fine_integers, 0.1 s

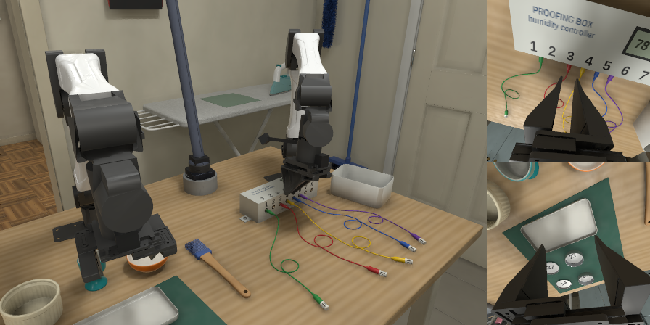R 397 -295 117, -2 5 -100, 3 100 4, 75. L 254 135 74, 7 -13 -99, -20 97 -14, 20. Camera 912 -368 494, -80 45 -39, 49 87 0
39676,-29469,11719,-532,-31173,-702,7500,25400,13481,7442,-3215,30618,-2118,1971

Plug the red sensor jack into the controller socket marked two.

39673,-29457,11715,-527,-31171,-702,7500,25136,12902,4897,-3172,30679,-2100,1955
